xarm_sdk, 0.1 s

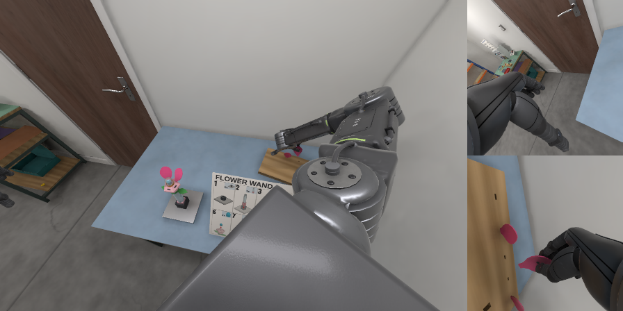R 249 -652 138, -57 -40 -72, 63 -77 -7, 0, tips 13 33 104, 19 45 105, 5 44 105, -8 34 49, -18 34 44. L 576 196 425, 0 0 -100, -100 0 0, 81, tips 13 10 103, 18 -89 104, 3 -90 105, -11 -90 102, -24 -88 86. Base. Head -44 51. Camera 108 -55 742, 44 -43 -78, -70 -72 0
right.set_servo_cartesian([249.5, -651.7, 138.3, -174.8, 43.6, 42.8])
right.set_gripper_position(0)
right.move_thumb(13.0, 33.1, 103.6)
right.move_index(19.4, 44.7, 105.4)
right.move_middle(5.1, 44.4, 105.0)
right.move_ring(-8.3, 33.9, 49.0)
right.move_little(-17.8, 33.5, 44.2)
left.set_servo_cartesian([575.7, 196.0, 424.7, 179.8, 0.1, -90.0])
left.set_gripper_position(850)
left.move_thumb(12.7, 10.4, 103.3)
left.move_index(17.7, -89.1, 104.2)
left.move_middle(3.4, -89.6, 105.2)
left.move_ring(-10.5, -90.1, 102.1)
left.move_little(-23.7, -87.9, 85.7)
base.move(0.0, 0.0, 0.0)
head.move(-44.3, 51.4)

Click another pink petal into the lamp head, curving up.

right.set_servo_cartesian([273.4, -617.6, 160.2, -154.9, 43.9, 70.2])
right.move_thumb(18.1, 67.0, 82.6)
right.move_index(15.3, 25.3, 95.3)
right.move_middle(3.3, 27.0, 93.6)
right.move_ring(-8.3, 34.9, 47.2)
right.move_little(-17.8, 34.5, 43.4)
left.set_servo_cartesian([575.1, 196.2, 425.1, 179.9, 0.1, -90.0])
